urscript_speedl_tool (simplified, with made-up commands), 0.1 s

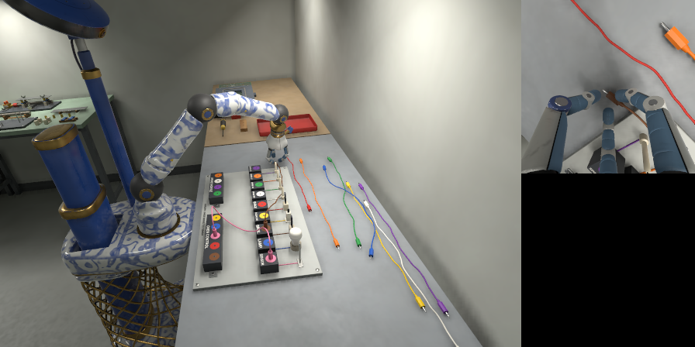R 17 667 1222, -9 95 31, 28 32 -91, 25, tips 0 -20 147, 18 10 147, -17 11 146. Base. Camera 702, -4 52 85, 100 7 0

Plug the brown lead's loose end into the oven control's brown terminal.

speedl(in_tool([0.001, 0.015, 0.053, 0.00, 0.00, 0.00]), a=5)
rq_move(211)
set_thumb([0.000, 0.000, 0.000])
set_index([0.000, 0.000, 0.000])
set_middle([0.000, 0.000, 0.000])
set_base([0.000, 0.000, 0.00])
